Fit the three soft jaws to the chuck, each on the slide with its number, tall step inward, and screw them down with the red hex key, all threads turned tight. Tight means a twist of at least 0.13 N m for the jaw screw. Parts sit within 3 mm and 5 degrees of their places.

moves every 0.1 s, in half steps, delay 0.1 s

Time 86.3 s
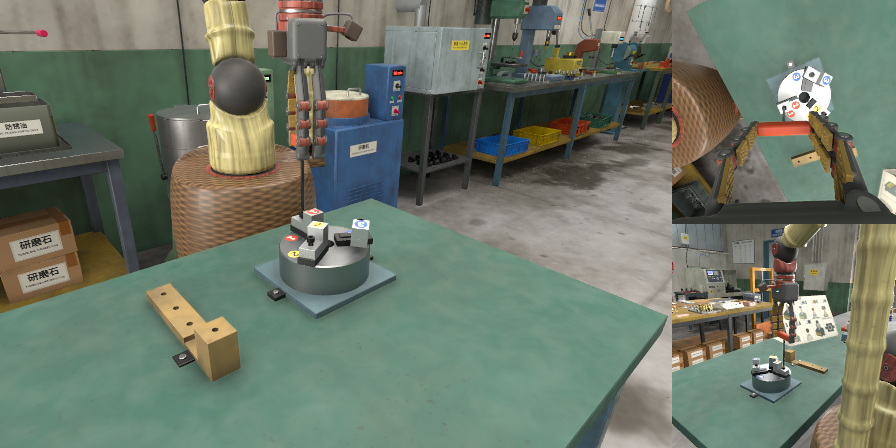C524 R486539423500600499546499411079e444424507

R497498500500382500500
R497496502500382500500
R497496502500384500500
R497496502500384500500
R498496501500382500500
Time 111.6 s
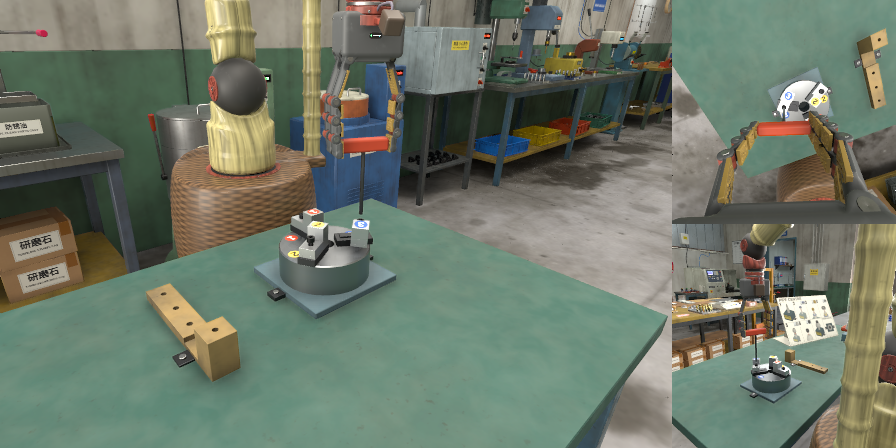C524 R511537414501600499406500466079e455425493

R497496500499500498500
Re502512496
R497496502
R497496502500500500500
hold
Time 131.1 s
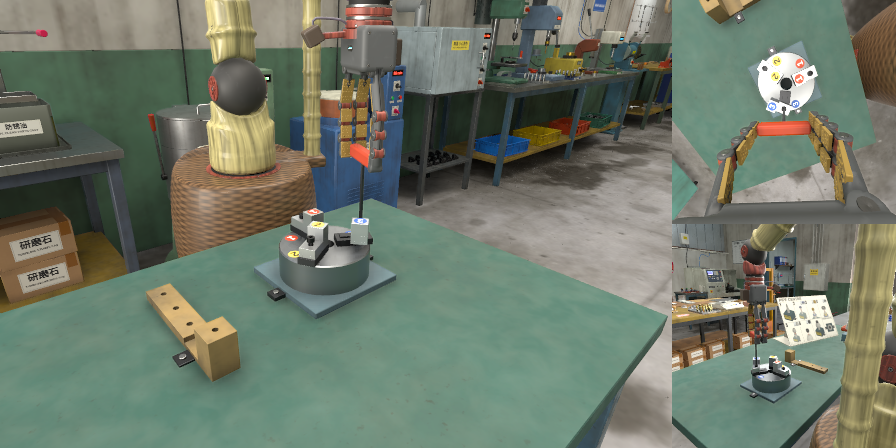C524 R511540414501600499479501598079e456426492

R496498501500618500500
R497498502500616500500
R497498502501616502500
R496498501500618500500
R496498501500618500500
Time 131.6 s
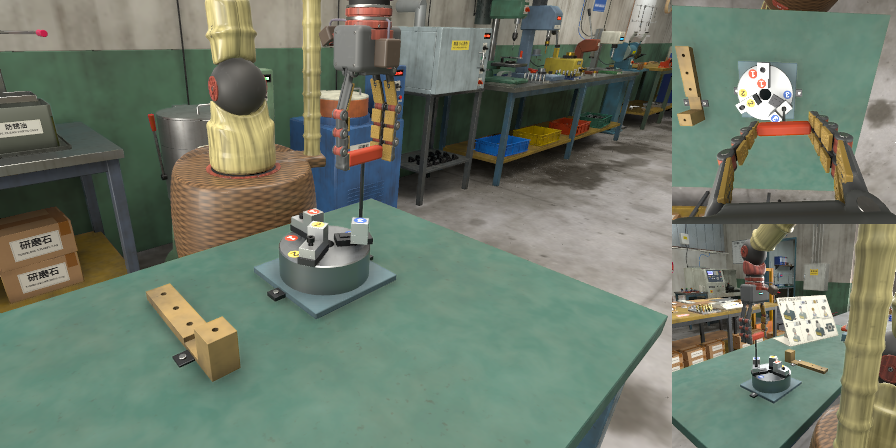C524 R511540414501600499578500562079e456426492

R496498501500618500500
R497498502500618500500
R497498502500618500500
R497498502500618500500
R497498502500618500500
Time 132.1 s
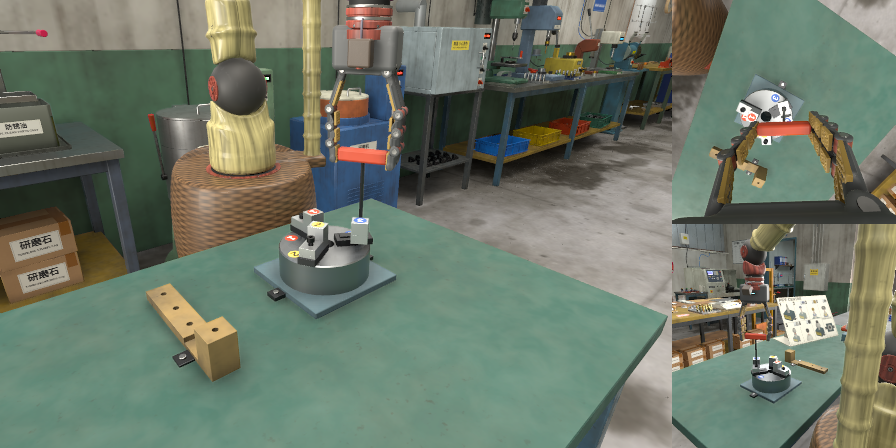C524 R511540414501600499591499458079e456426492

R497498502500620500500
R497498502500622500500
R497498502500622500500
R495498504500622500500
R495498504500620500500
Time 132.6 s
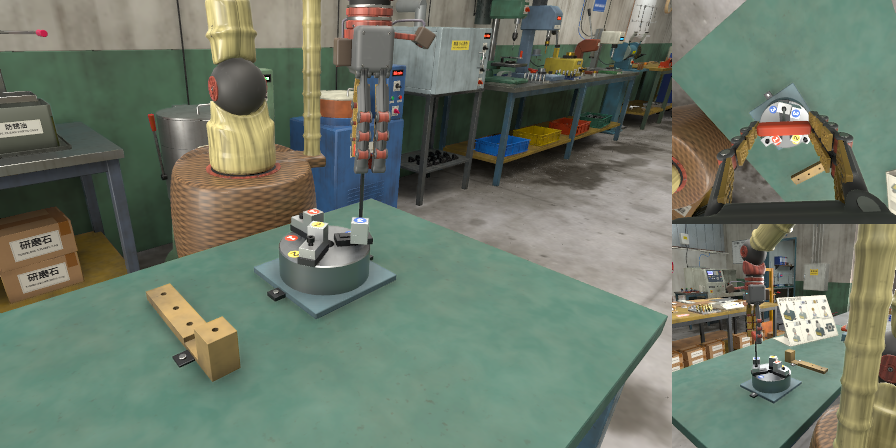C524 R511540414501600499505499400079e456426492

R495498504500602500500
R495496504500576500500
R495490504500546500500
R497482502499520498500
R497482502499490498500
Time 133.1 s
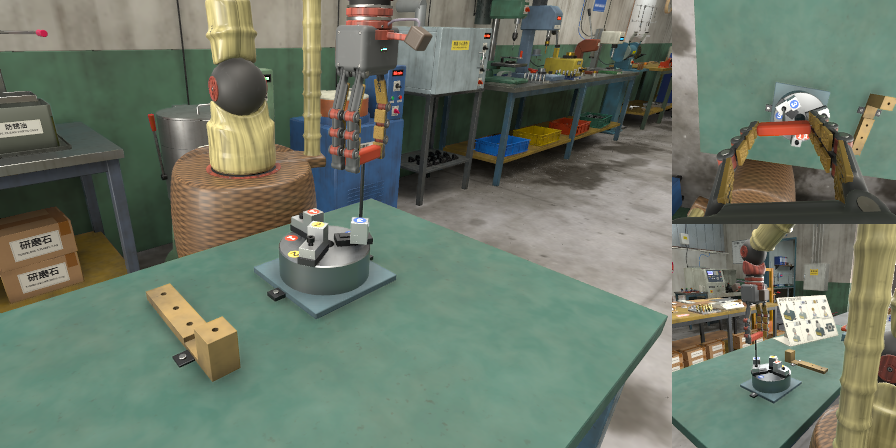C524 R511540414501600499438500421079e456426492

R497482502499460498500
R496482501500422500500
R497492500500394500500
R500498497500384500500
R499498498500384500500
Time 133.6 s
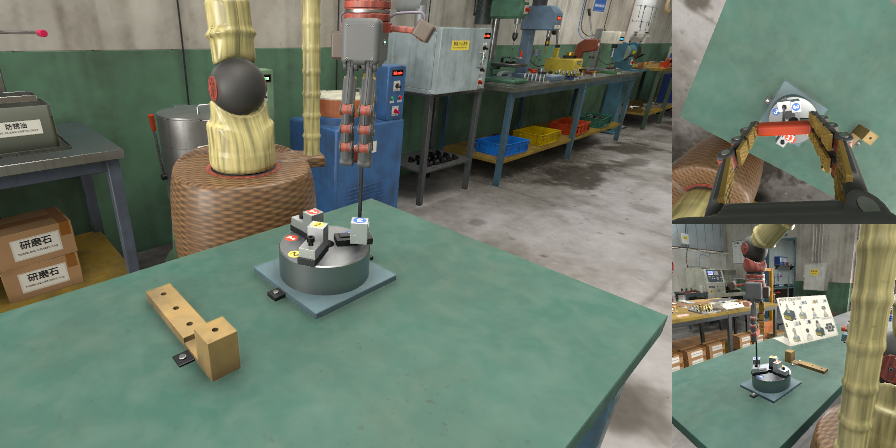C524 R510538414501600499486499401079e455425493

R498498501500384500500
R497496502500384500500
R497496502500384500500
R497496502500384500500
R498498501500382500500
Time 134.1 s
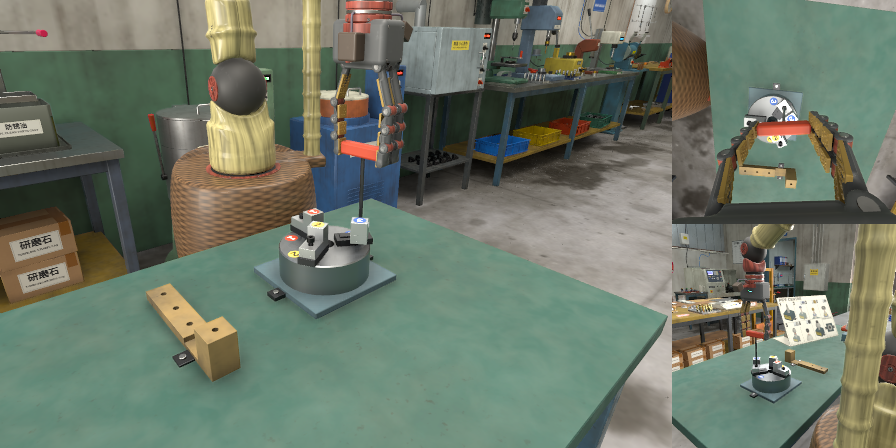C524 R511539414501600499582499443079e456425492

R498496501500382500500
R498496501500384500500
R497496502499384498500
R496498501499382498500
R496496501498382501500
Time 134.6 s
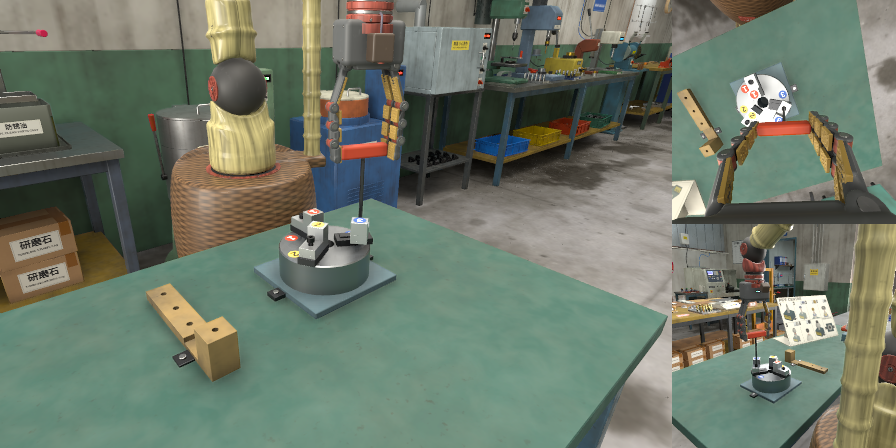C524 R511539414501600499588499548079e456425492

R498496501498384501500
R500496503500384500500
R498498501500382500500
R496496501500382500500
R497496502500384500500
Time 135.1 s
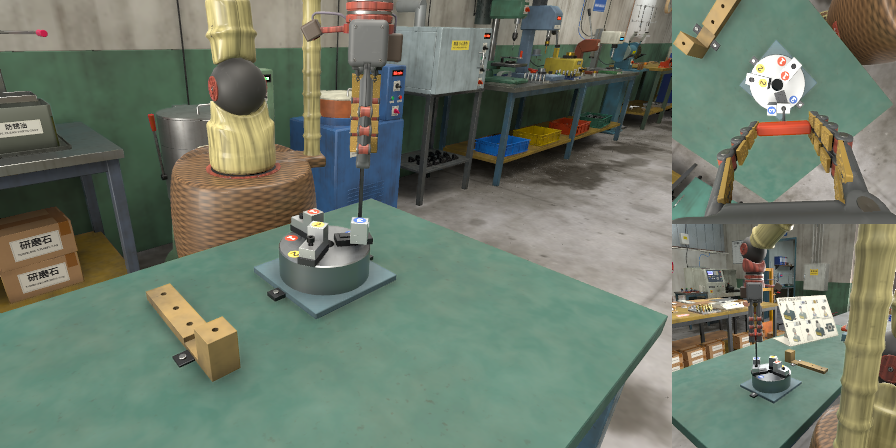C524 R511539414501600499496501600079e456425492

R497496502500384500500
R498496501500382500500
R498496501499386498500
R497496502499408498500
R497498502500434500500
